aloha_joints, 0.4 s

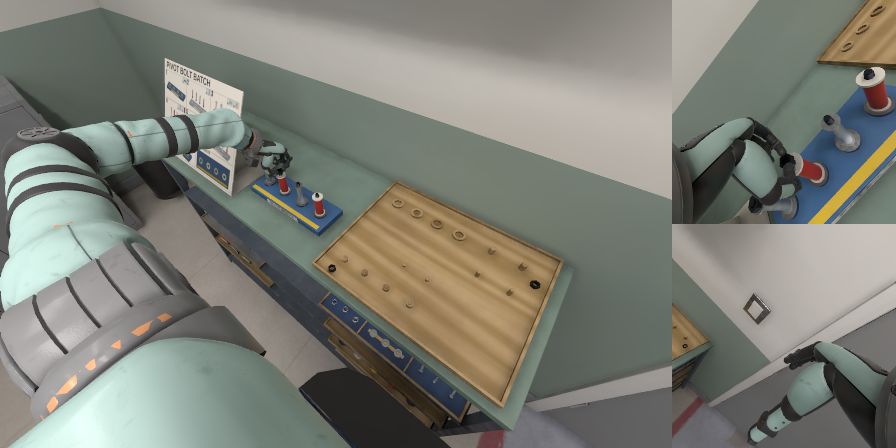R joints 103 99 -51 105 140 -117 75, 406 -351 507, 0 0 -100, 100 0 0, 81, tips 13 -10 103, 18 89 104, 3 90 105. L joints 2 91 -17 86 110 -40 -3, 430 569 95, -2 1 -100, -100 7 2, 6, tips 14 -26 90, 15 -51 91, 5 -37 55. Torso joints 279. Base. Head 40 47. Camera 98 51 582, 45 44 -77, 64 -76 -6
[0.041, 1.584, -0.297, 1.503, 1.923, -0.703, -0.044, 0.07, 0.014, -0.026, 0.090, 0.015, -0.051, 0.091, 0.005, -0.037, 0.055, 1.804, 1.726, -0.887, 1.837, 2.438, -2.045, 1.304, 1.00, 0.013, -0.010, 0.103, 0.018, 0.089, 0.104, 0.003, 0.090, 0.105, 0.279, 0.000, 0.000, 0.000, 0.701, 0.819]

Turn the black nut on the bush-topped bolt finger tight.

[0.346, 1.315, -0.219, 1.049, 2.422, -1.531, -0.895, 0.00, 0.015, -0.032, 0.088, 0.016, -0.045, 0.089, 0.005, -0.037, 0.054, 1.803, 1.726, -0.887, 1.837, 2.437, -2.045, 1.303, 1.00, 0.013, -0.010, 0.103, 0.018, 0.089, 0.104, 0.003, 0.090, 0.105, 0.279, 0.000, 0.000, 0.000, 0.701, 0.819]
